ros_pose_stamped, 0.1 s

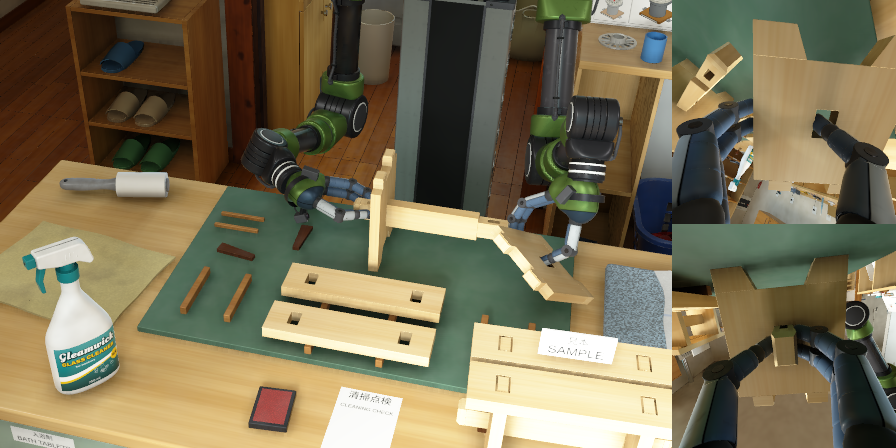R 493 -80 98, 0 98 -21, -100 0 0, 15, tips 0 -15 145, 12 17 146, -12 17 146. L 577 229 135, 14 -51 -85, 66 69 -30, 57, tips 0 37 144, 12 -37 146, -12 -37 146. Base. Camera 1877 193 1058, -79 -19 -58, -24 97 2
right_pose: {position: {x: 0.4934, y: -0.0796, z: 0.0983}, orientation: {x: -0.551, y: 0.548, z: 0.446, w: 0.444}}
right_gripper: {position: 0.0155}
right_thumb: {thumb_x: 0.0000, thumb_y: -0.0154, thumb_z: 0.1448}
right_index: {index_x: 0.0115, index_y: 0.0173, index_z: 0.1465}
right_middle: {middle_x: -0.0115, middle_y: 0.0170, middle_z: 0.1463}
left_pose: {position: {x: 0.5771, y: 0.2286, z: 0.1353}, orientation: {x: 0.328, y: 0.904, z: -0.222, w: 0.159}}
left_gripper: {position: 0.0572}
left_thumb: {thumb_x: 0.0000, thumb_y: 0.0372, thumb_z: 0.1445}
left_index: {index_x: 0.0115, index_y: -0.0371, index_z: 0.1463}
left_middle: {middle_x: -0.0115, middle_y: -0.0371, middle_z: 0.1464}
base: {forward: 0.0000, left: 0.0000, turn_left: 0.000}

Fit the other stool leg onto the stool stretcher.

right_pose: {position: {x: 0.4933, y: -0.0798, z: 0.0967}, orientation: {x: -0.551, y: 0.549, z: 0.446, w: 0.443}}
right_gripper: {position: 0.0006}
right_thumb: {thumb_x: 0.0000, thumb_y: 0.0097, thumb_z: 0.1326}
right_index: {index_x: 0.0115, index_y: -0.0060, index_z: 0.1362}
right_middle: {middle_x: -0.0115, middle_y: -0.0068, middle_z: 0.1347}
left_pose: {position: {x: 0.5308, y: 0.2398, z: 0.1478}, orientation: {x: 0.426, y: 0.807, z: -0.321, w: 0.252}}
left_gripper: {position: 0.0422}
left_thumb: {thumb_x: 0.0000, thumb_y: 0.0081, thumb_z: 0.1364}
left_index: {index_x: 0.0115, index_y: -0.0124, index_z: 0.1404}
left_middle: {middle_x: -0.0115, middle_y: -0.0124, middle_z: 0.1413}
